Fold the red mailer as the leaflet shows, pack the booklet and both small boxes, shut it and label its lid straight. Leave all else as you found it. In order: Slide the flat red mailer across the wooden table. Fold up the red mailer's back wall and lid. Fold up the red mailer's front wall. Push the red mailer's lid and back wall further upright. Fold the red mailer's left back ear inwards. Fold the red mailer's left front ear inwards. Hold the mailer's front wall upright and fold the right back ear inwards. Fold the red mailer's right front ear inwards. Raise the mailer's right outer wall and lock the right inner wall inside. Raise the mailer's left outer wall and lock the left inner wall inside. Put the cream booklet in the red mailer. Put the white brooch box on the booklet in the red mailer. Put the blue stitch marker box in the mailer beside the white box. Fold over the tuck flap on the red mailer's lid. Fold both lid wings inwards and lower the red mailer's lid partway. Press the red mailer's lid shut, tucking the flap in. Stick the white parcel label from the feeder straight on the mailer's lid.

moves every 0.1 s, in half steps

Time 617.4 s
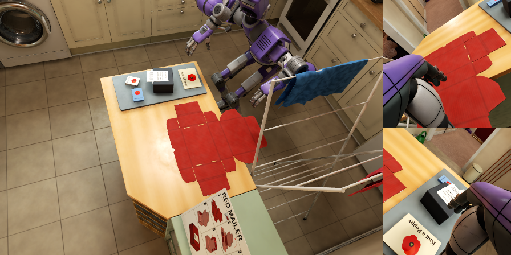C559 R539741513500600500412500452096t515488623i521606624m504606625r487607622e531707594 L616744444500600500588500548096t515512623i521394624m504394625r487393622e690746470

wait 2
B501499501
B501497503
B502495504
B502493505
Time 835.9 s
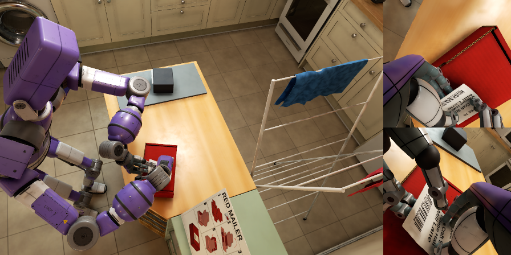C559 R502772354511599500513498599036t515521624i521572625m504573626r488573622e441730283 L487764355592539494539408497026t515472624i523429624m506433625r490459565e470721424

L500488500499500466500i501506501r500500501
Rt499499500 L500488500499500468500r500500501
L494490499500500480500m500503499
Ri501502501 L486490501i500503500
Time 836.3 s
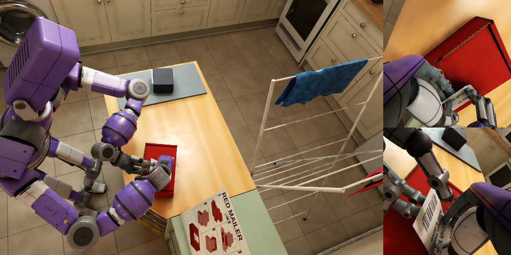C559 R502772354511599500513498599036t515521624i521573625m504573626r488573622e441730283 L487761355598517494517402498025t515472624i524431626m506432626r490460566e470721421

L482490500m500504499
L482492500500500500500i499505499
L482494500i499506498m500505498
L482496500i499507498
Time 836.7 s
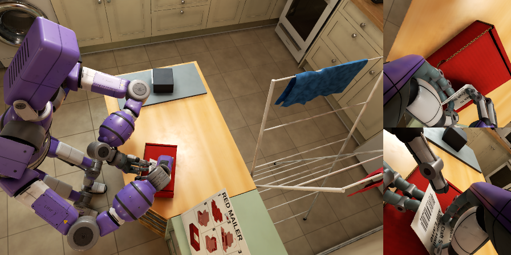C559 R502772355511599500512498599036t515521624i522573625m504573626r488573622e441730283 L484760355598516494516401498025t515472624i524431626m507432626r490460566e470721420

Rt499499501 L486498501i499508498m499506498
Li499508498m499506498
Ri499502501 Li499508498
Li499506498m500504498
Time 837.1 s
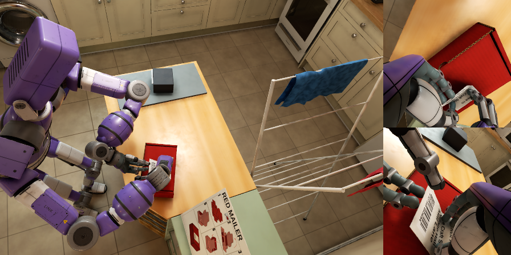C559 R501772355511599500512498599036t515521624i522573626m504573626r488573622e441730283 L482759355598516494516401498020t515472624i523436625m506437625r490460566e469721419

hold
Ri499502500 L496500500502500504500m501498500
L478498500500500518500i500502499m500497501e502490498
L460496500501500532500i500501500e508470497
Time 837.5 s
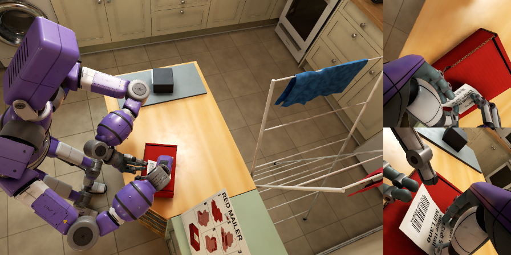C559 R501772355511599500512498599036t515522624i521573626m504573626r488573622e441730283 L479759355597525494525403498019t515471624i523439624m506436624r490460566e470721419

R500516496 L458496502502500540500i501496501m500498501e510456497
R500506496 L463496505503500538500e510452503
R502488496 L477490530501500530500e509452535
R498474498 L493488558500500520500e502468566
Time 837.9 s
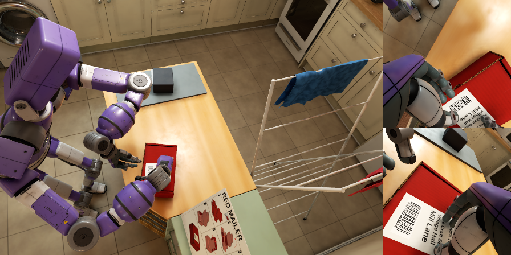C559 R502771354510599500512498599038t514521625i521574626m504573626r488573622e441730283 L472759360588547494547412497021t515471624i524435625m506435625r490460566e472711421

R478476502t501499500i500499500 L508488585501500512500e493480596
R460496502t501500500 L525490601e483484619
R470524501i500498500 L539494602e471484626
R490536501 L549494599500498500500
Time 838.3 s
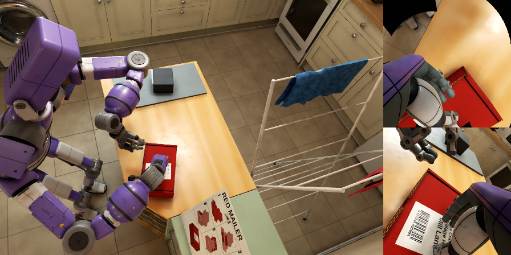C559 R496772354511599500512498599037t515520625i521573626m504573626r488573622e438730279 L478757381587550494550413497021t515471624i524435625m506435625r490460566e468707445

R500530500 L555496599
R500512500t500501500 L552498593e440500605
R500494500 L542498572e451500576
R496474500t500502500 L528500545
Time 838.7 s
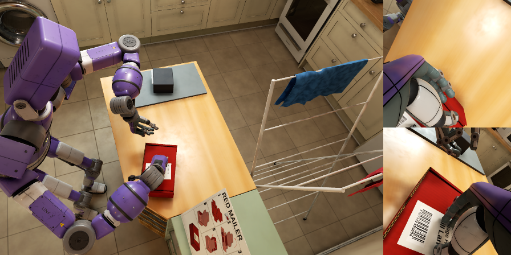C559 R496771355510599500512499599037t515521625i521572626m504573626r488573622e438730279 L488756398586550494550413497021t515471624i524435625m506435625r490460566e456705468

R478474500 L512498521
R462494501
R472522499
R488536499
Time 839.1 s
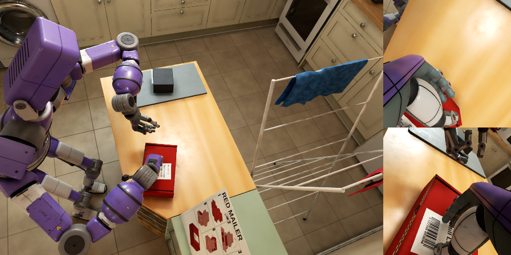C559 R490772355511599500512498599036t515521625i521572626m504573626r488573622e435731277 L488756400587550495550413497021t515471624i524435625m506435625r490460566e454705470

R500530500 L502502500
R500512500
R500492500e502488496
R498472500
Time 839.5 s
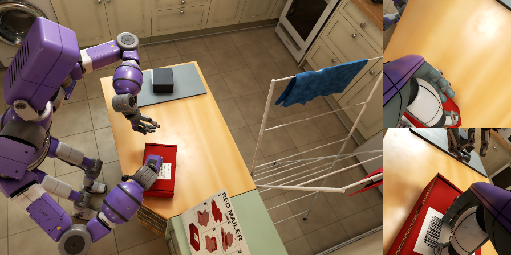C559 R490771355511599500512499599036t515522625i521572626m504573626r488573622e435731276 L489756400587550495550413497021t515471624i524435625m506435625r490460566e454705470

R480474500
R462496501t500499500
R472520501
R490536501
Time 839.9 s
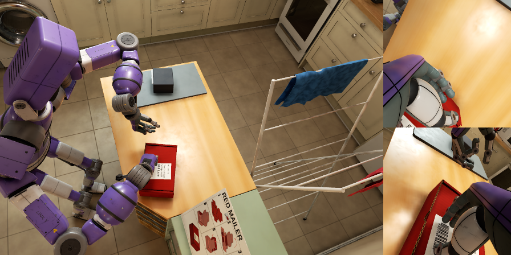C559 R484772355511599500512498599036t515521625i521572626m504573626r488573622e433730274 L488756400587550495550413497021t515471624i524435625m506435625r490460566e454705470

R500530500
R500510500
R500490500t500501500
R501466494
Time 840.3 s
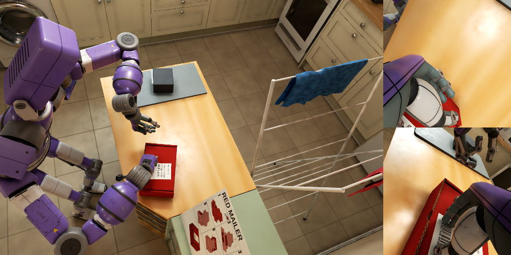C559 R484771355510599500512498599036t515521625i521572626m504573626r488573622e432731274 L489756400587550495550413497021t515471624i524435625m506435625r490460566e454705470

R503442470
R499434442
R500448414
R503466398
